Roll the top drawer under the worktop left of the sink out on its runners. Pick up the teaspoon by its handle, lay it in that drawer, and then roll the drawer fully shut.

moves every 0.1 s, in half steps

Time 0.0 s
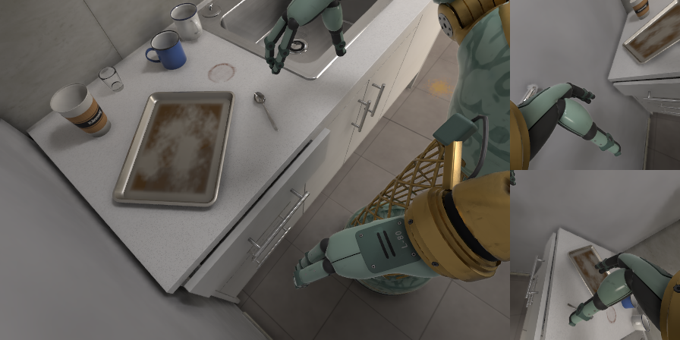C560 R513571334500600500402500481081t513490603i518589604m503590605e556540390 L516583263500600500598500519080t513510603i518411604m503411605e587543237

R502500500 L502500500t500499500i500501500m500501500
L502504502500502502500t500491501i500509501m500509500
L501512504499504506500t500489501i500514501m500512500
R504500503 L498526510500506514500t500486501i500514501m500512500
L494542513500512522500t500488500i500512500m500512500
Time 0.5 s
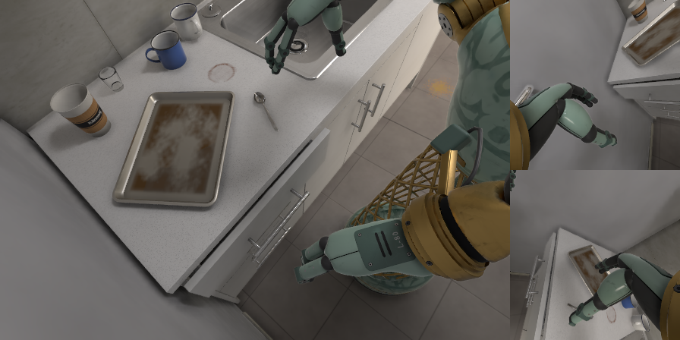C560 R513571334500600500402500481081t513490603i518589604m503590605e556540390 L515587264492600500599508515060t513498605i518426606m504423605e587544235

L491554517500516526500t500488500i500511500m500512500
L491562519500518528500t500488500i500510500m500512500
L491566521499520530500t500495500i500502500m500501500
L491566521501520533500t501486498i500508499m500504499
L492566523501520533500t500500499i500502500m500501500
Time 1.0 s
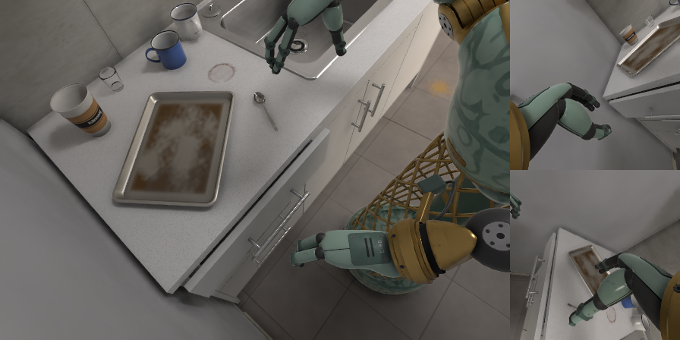C560 R513571334500600500402500481081t513490603i518589604m503590605e556540390 L511604270466594503594535498033t513482604i518438605m504434605e586553229

L494566527501522531500t500491498i500509498m500506499
L493566529503524529500t499503501i500499500m500503500
L497568532503524529500i500498500
L500570536504526527500t500504501
L502572539506528525500
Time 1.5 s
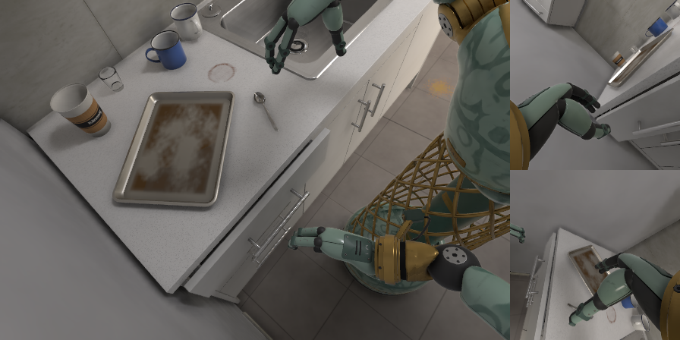C560 R513571334500600500402500481081t513490603i518589604m503590605e556540390 L509623279445582517579558480033t513483605i518438605m504437605e579574224

L506572541506530523500
L509572546507532521500
L510572548507532519500
L510572550507532519500
L510572552507532517500
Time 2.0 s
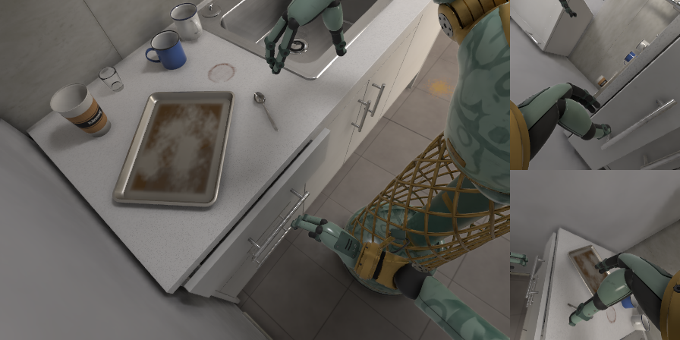C560 R513571334500600500402500481081t513490603i518589604m503590605e556540390 L510642292439568540559573465033t513484604i518438605m504437605e574595228

L510572552508532515500
L502564549506526513500
L489552543503516509500e471546552
L478538537501508504500
L475528528
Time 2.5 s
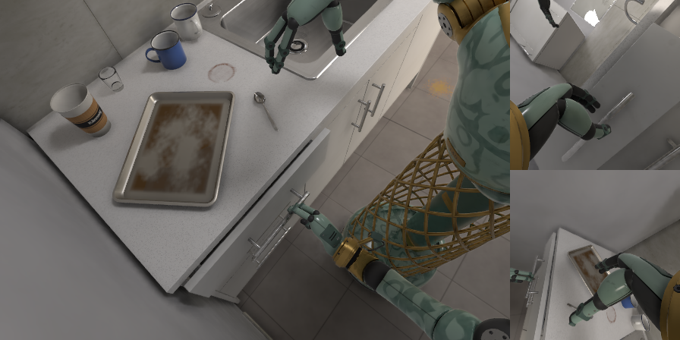C560 R513571334500600500402500481081t513490603i518589604m503590605e556540390 L508657304441561553546579459034t513484604i518438605m504437605e566609240

L478522523
L481518517
L488510510
L497504504
hold
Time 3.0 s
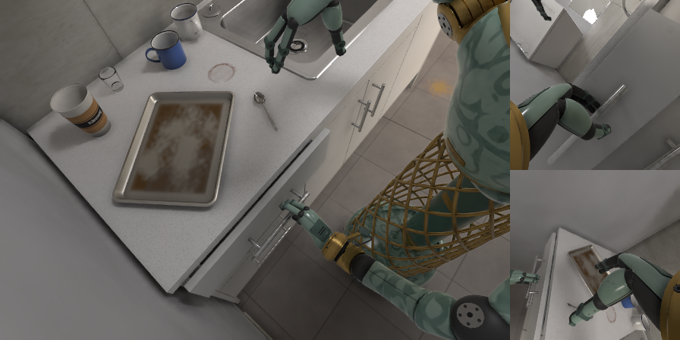C560 R513571334500600500402500481081t513490603i518589604m503590605e556540390 L504661307441561552546579459034t513484604i518438605m504437605e564612247

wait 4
L504498499
hold
hold
Rt500501500i500499500m500499500 Lt500499500
Rt500509501i500491501m500491500 L502504502t500495500i500504500m500504500
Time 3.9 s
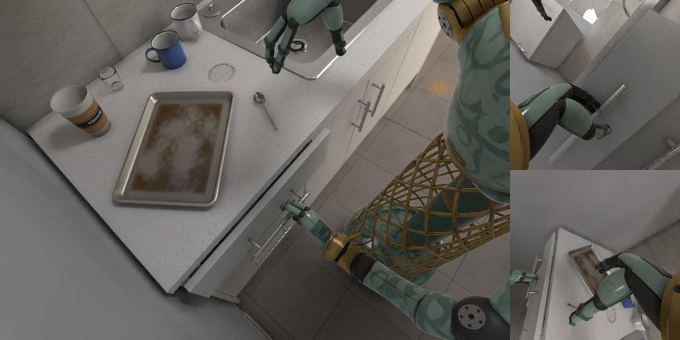C560 R513571334500600500402500481081t513491604i518588605m503589605e556540390 L504661307441561552546579459033t513483604i518438605m504438605e564612247

Rt500511501i500486501m500488500 L500510502
Rt500514501i500487501m500488500 L500508502t500495500i500504500m500504500
Rt500512500i500488500m500488500 Lt500496500i500504500m500504500
Rt500512500i500489500m500488500 Lt500496500i500504500m500504500
Rt500512500i500490500m500488500 Lt500496500i500504500m500504500
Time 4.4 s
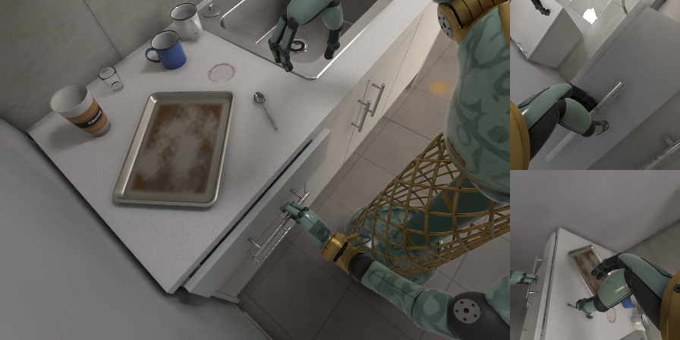C560 R513571334500600500402500481047t513509605i518568606m503569605e556540390 L504662307441561552546579459019t513477604i518444605m504444605e563613248

Rt500512500i500488500m500488500 Lt500496500i500504500m500504500
Rt500510500i500494500m500489500 Lt500496500i500504500m500504500
Rt500503500i500494500m500495500 Lt500496500i500504500m500504500
R502502500t500503500m500496500 L504498499t500496500i500505500m500504500
R499510506t500502499i500496499 L511498494t500496500i500505500m500504500
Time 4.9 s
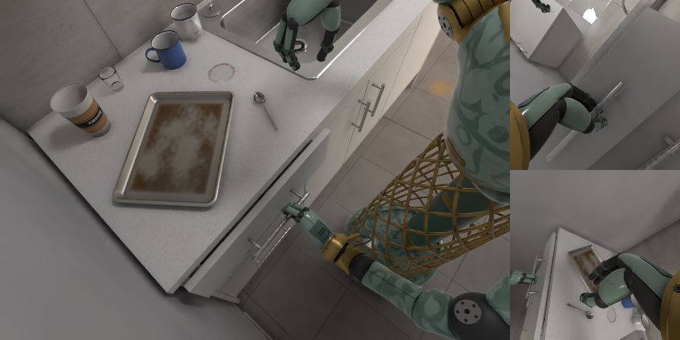C560 R512572334500600500402500481026t513519605i518557606m503558605e556540390 L504662307441561552546579459008t513471605i518450605m504450605e563613248

R494524513500498500500t501512497i500491497m500495498 L519500485t499496500i500505500m500504500
R486544526502494500500t500503499i500498499m500499499 L533500473t499495500i500501499m499500500
R480562537502492502500t501508498i500495499m500497499 L544500463t500495500m500499500
R474576547502492502500t499496501i500505501m500502501 L554500454t500495500i500501499
R474584550504492501500i500504501 L561500449t501495498i499507498m500503499
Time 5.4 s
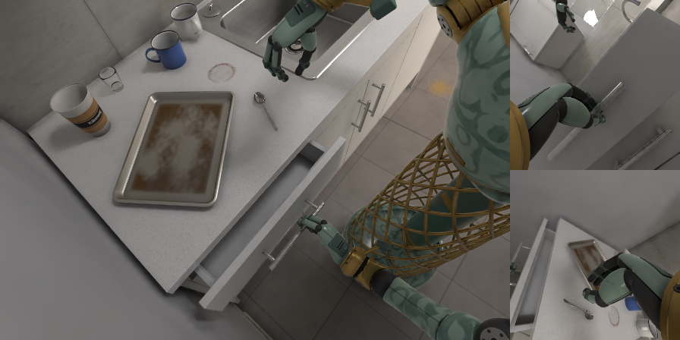C560 R506588344499600501403500475017t513526603i518554604m503555605e554547399 L514662298441562552546579459002t513464605i518449606m503450605e568611240

R471586552504492501500e487558541 L563500445t502486493i499514495m500507497e539488456
R472586550504490501500e490560537 L566500444t503478488i499520492m500510496e541488458
R472586550504490501500 L566498444t503478487i499519491m501509496e541486462
R472584550504492503500 L563498445m501506497
R472578548502492502500 L559498447
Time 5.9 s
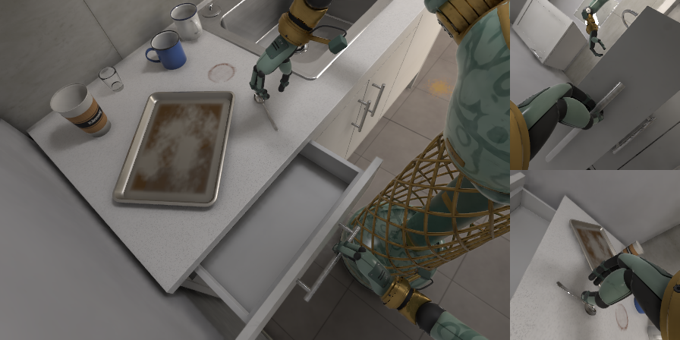C560 R498611358499600504406500467022t512522604i518556605m503557605e554563409 L531662283441562552546579459000t513461602i517455604m504457603e580607229

R477570543502492500500 L554498452i500516493
R485550532502496500500 L542498466
R491530521502498502500 L526498480
R496514510 L511498492
Lm500505498
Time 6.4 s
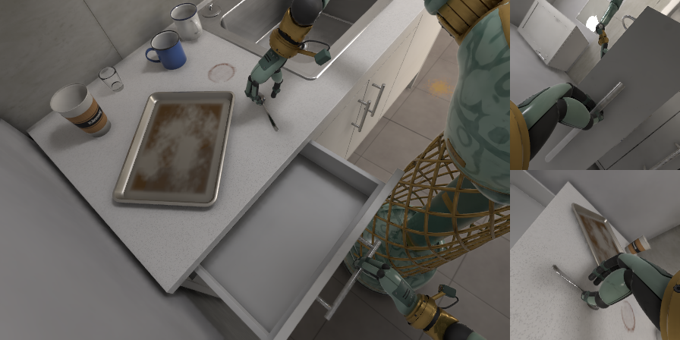C560 R494621364498600505407500464022t512522604i518556605m503557605e554569411 L539662276441561552546579459000t513461602i516455604m504457603e585605225

R502500500
Li500516492
hold
hold
R504498503 Lt502478488
R506498503 Li498515493
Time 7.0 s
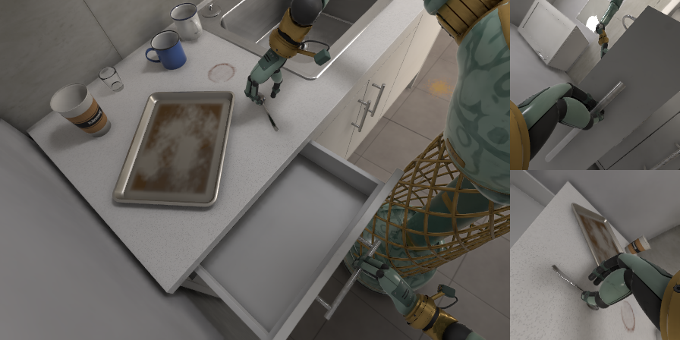C560 R494621364498600505407500464022t512522604i518556605m503557605e554569411 L538662276441561552546579459000t513461602i519455604m504458603e585605225

hold
Li498516493
hold
Lt503478488i499517492
R502504500
R502510500
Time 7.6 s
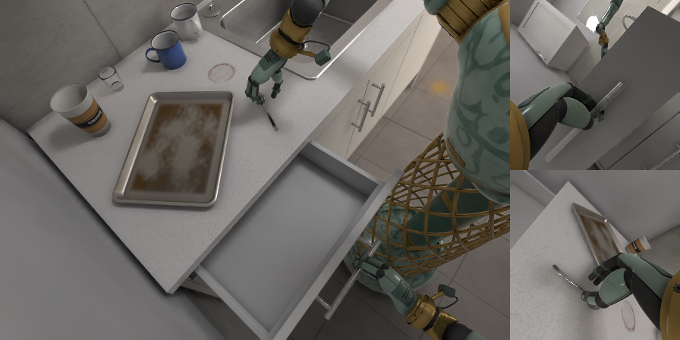C560 R494622364498600505407500464022t512522604i518556605m503557605e554569411 L539662276441561552546579459000t513461602i518455605m504457603e585605225

R502518502
R502524502
R502526502
R502526502500502500500
R502526502
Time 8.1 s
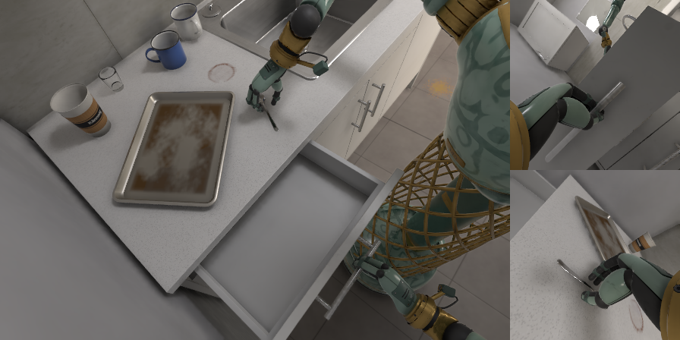C560 R494628364498600505406500465022t512522604i518556605m503557605e553570411 L539662276441561552546579459000t513461602i518455605m504458603e585605225

R500520502
R502514502
hold
hold
R502500500t500503500i500497500m500496500
R502498500t500504500i500496500m500495500
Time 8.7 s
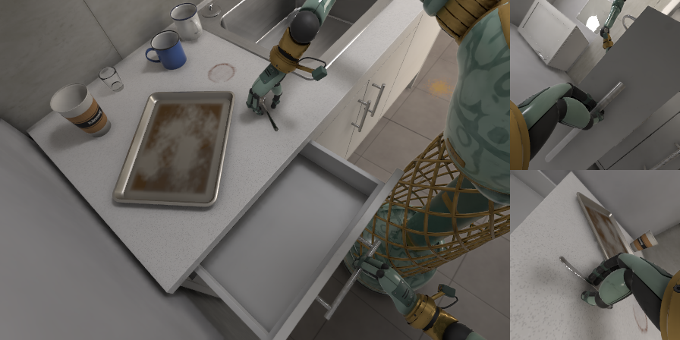C560 R493631364498600505406500465021t512523604i518556605m503556605e552571410 L539662276441561552546579459000t513461602i518455605m504458603e585605225

Ri500496500m500495500
Rt500503500i500496500m500495500
Rt500503500i500496500m500495500
Ri500496500m500495500
Rt500503500i500496500m500495500
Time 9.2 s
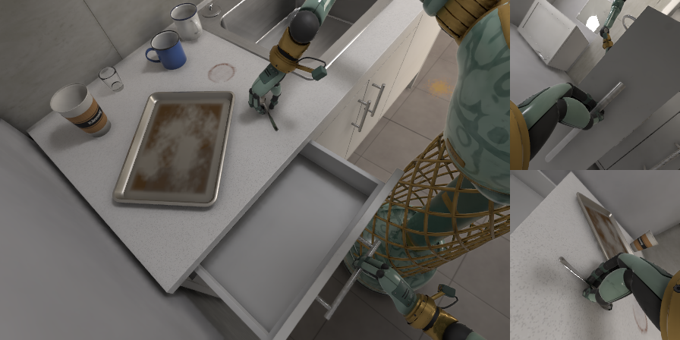C560 R493630364498600505406500465009t513528604i518550605m503548605e552571410 L539662276441561552546579459000t513461602i518455605m504458603e585605225

Rt500503500i500496500m500495500 Li498518491
Rt500503500i500495500m500495500
Rt500503500i500495500
Rt500499500m500499499
Rt500502499i500499499m500499499
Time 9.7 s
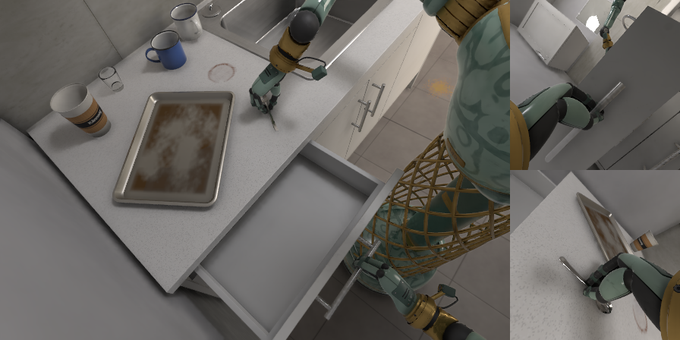C560 R493630364498600505406500465002t513529605i518545606m503543606e552571410 L539662276441561552546579459000t513461602i518455605m504458603e585605225

Lt504479489
Rt500505499i500500499m500498499
Ri500499500m500498500
R504498503
R504490501
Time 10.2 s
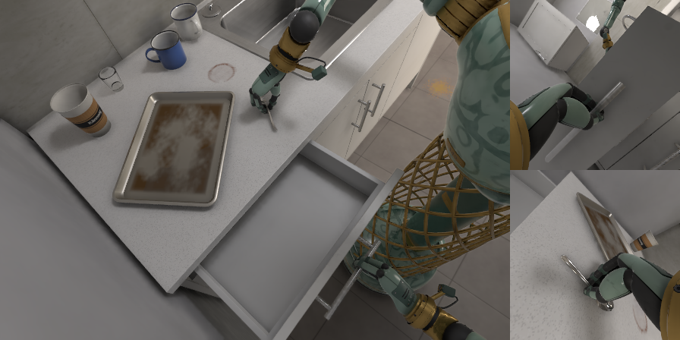C560 R493630364498600505406500465000t513531604i518545605m503542606e552571411 L539662276441561552546579459000t513461603i518455605m504458603e585605225

R504480501
R502466500
R502460500
R502464500
R504474503
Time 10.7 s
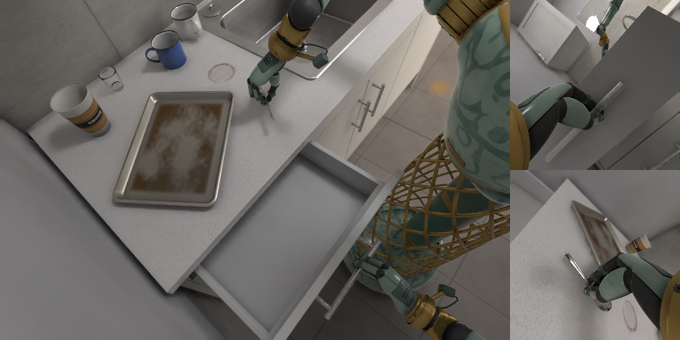C560 R493622364498600505406500465000t513531604i518545605m503542606e554568411 L539662276441561552546579459000t513462603i518455605m504458603e585605225

R504486501
hold
R502498500 Lt503478489
hold
R504500501
R508500489 Lm500505497
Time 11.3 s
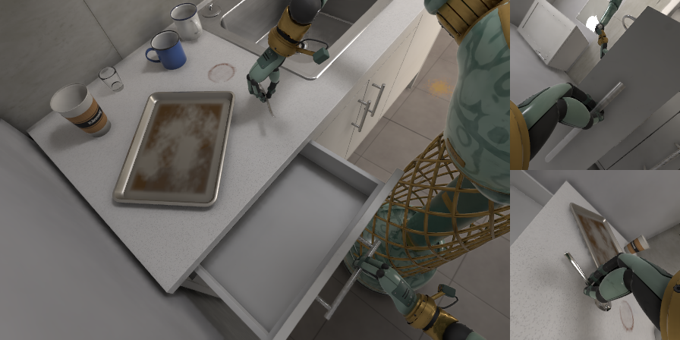C560 R493620364498600505406500465000t513531604i518545605m503542606e554568411 L539662276441561552546579459000t513461603i518455605m504458603e585605225

R512500474500498500500
R520498449498494500500e477488478
R528498426498492500500e467486466
R533498408498490498500e459480453
R536498400496490497500
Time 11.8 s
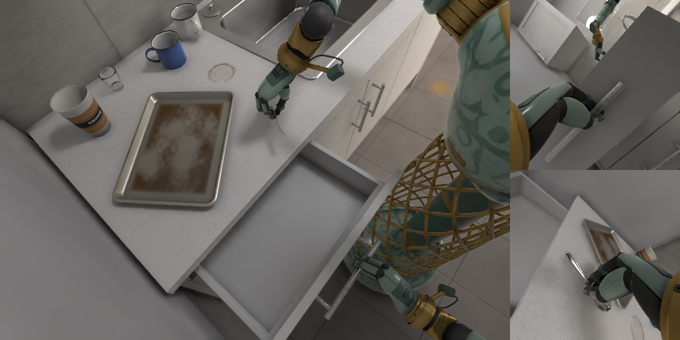C560 R499620348499600504409500460000t513531604i518545605m503542606e548564404 L539662276441561552546579459000t513461603i517455605m504458603e585605225

R538498399496488499500
R538498399496488499500
R537498398496490497500 Li499518490
R537500398496490497500
R534510402496488499500e469504416
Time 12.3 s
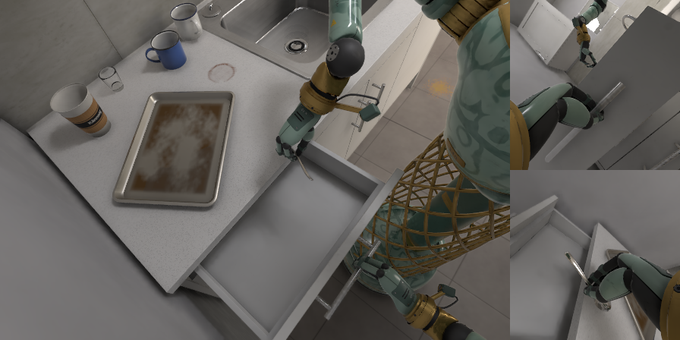C560 R508620320500600502413501451000t513531604i518545605m503542606e538557383 L539662276441561552546579459000t513461603i517456604m504458603e585605225

R531526410496488499500e471522418 Li499518491
R518558436496492499500
R505588466
R495602495498498500500
R488606512
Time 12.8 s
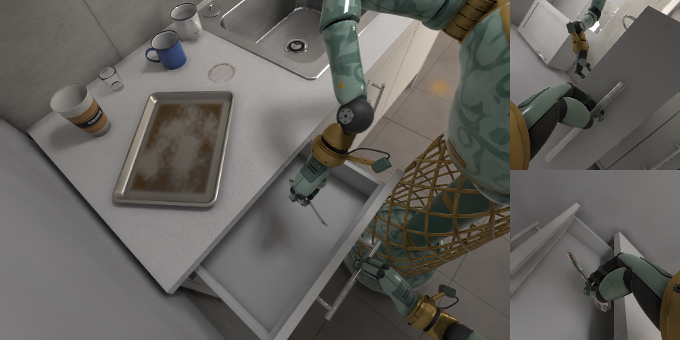C560 R512637305500600500416501445000t513531604i518544605m503542606e531568368 L539662276441561552546579459000t513461603i518455604m504458603e585605225

R487604516
R490598515
R494580511
R497562508
R501542506
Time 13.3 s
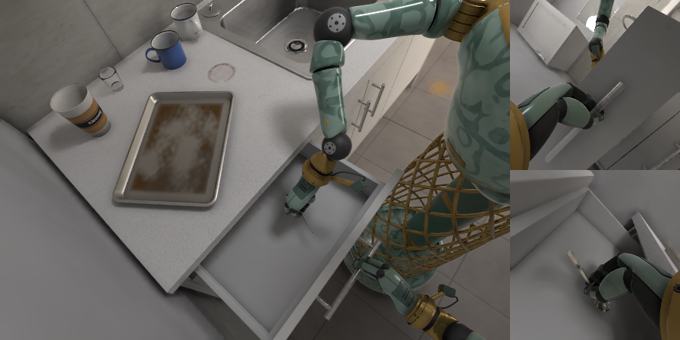C560 R509661307501600500416501445000t513531604i518544605m503542606e529585366 L539662276441561552546579459000t513461603i518456604m504458603e585605225

R501526504
R502512502
Ri500498499m500498499
hold
hold
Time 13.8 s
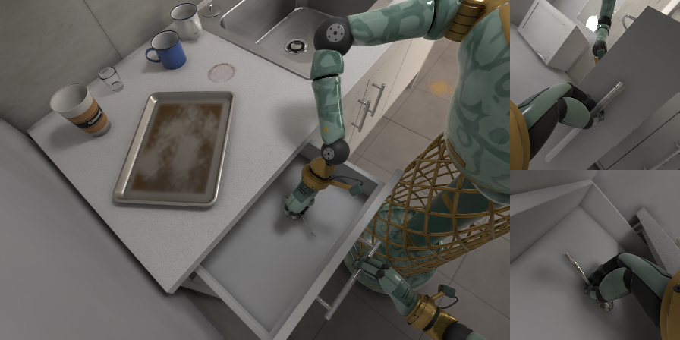C560 R509665307500600500416500445000t513532604i518543605m503541605e529588366 L539662276441561552546579459000t513461603i518455604m504458603e585605225

hold
hold
R501500504
hold
R501500504
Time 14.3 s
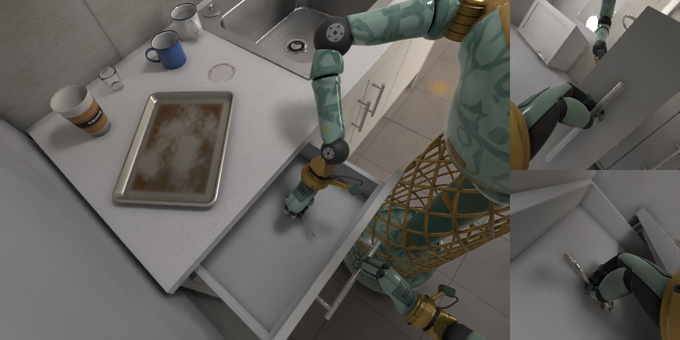C560 R509665308500600500416500445000t513532604i518543605m503541605e529588366 L539662276441561552546579459000t513461603i518455604m504458603e585605225

hold
hold
Rt500501500
R502498502i500499500m500499500
Rt500499500i500501500m500501500
Rt500498500i500503500m500503500
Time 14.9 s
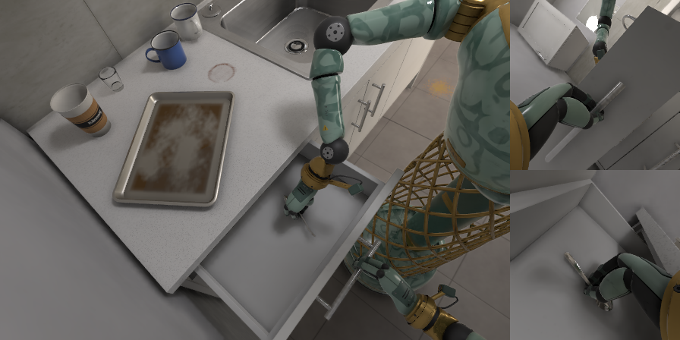C560 R508665308500600500416500445000t513531604i518544605m503542605e529588366 L539662276441561552546579459000t513461603i518455604m504458603e585605225

Rt500496500i500504500m500504500
Rt500495500i500505500m500505500
Rt500488500i500513500m500516500
Rt500481500i500520500m500519500
Rt500481500i500521501m500521500
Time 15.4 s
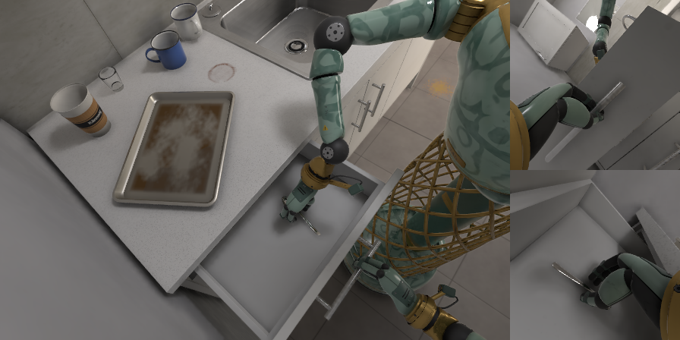C560 R508665308500600500416500445032t513516604i518561605m503559605e529588366 L539662276441561552546579459000t513461603i518455604m504458603e585605225

Rt500488500m500514500
Rt500494500i500507500m500509500
Lt503479489
hold
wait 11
R502498502
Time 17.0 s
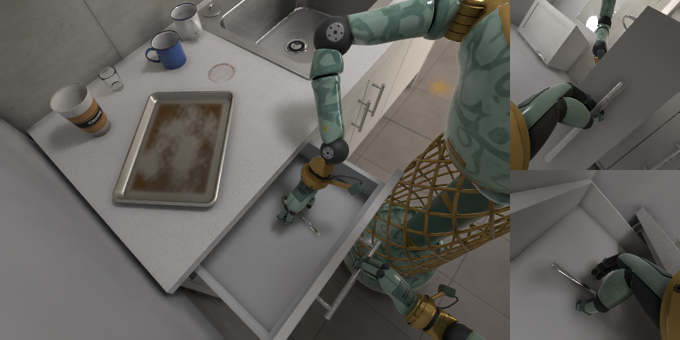C560 R508665308500600500416500445052t512507604i518571605m503571605e529588366 L539662276441561552546579459000t513461603i518455604m504458603e585605225

R502490502
R504480503
R504468503
R504456501
R504440501
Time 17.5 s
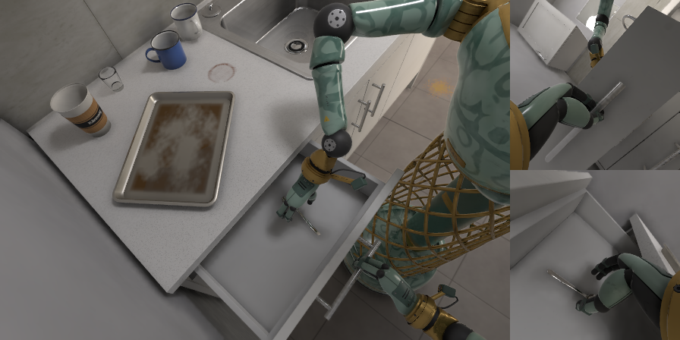C560 R509657308500600500416500445052t512507604i518571605m503571605e529583367 L539662276441561552546579459000t513461603i518455604m504458603e585605225

R504424503
R504412503e508438515 Li498519490
R504406501e512440514
R502412500
R504424501
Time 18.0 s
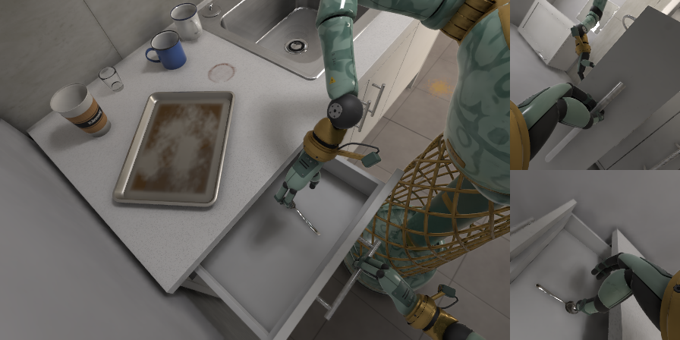C560 R509633307500600500416500445052t512507604i518571605m503571605e532566371 L539662276441561552546579459000t513461603i518456604m504458603e585605225

R504444501
R502466502
R502486502
R502496502
hold
hold
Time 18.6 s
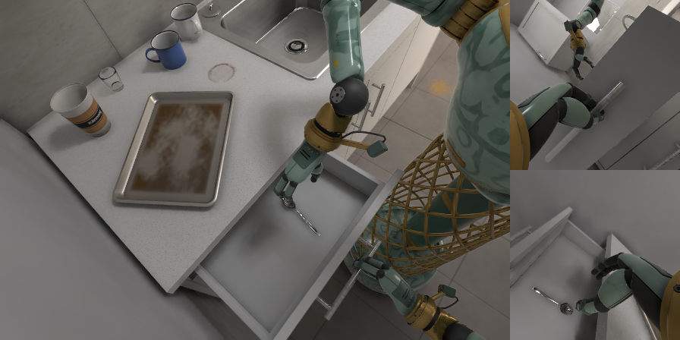C560 R509626307500600500416500445052t512507604i518571605m503571605e534561372 L539662276441561552546579459000t513461603i518456604m504458603e585605225

L492498509t504479489
L480498521
L461498538
L445498552
L436498561
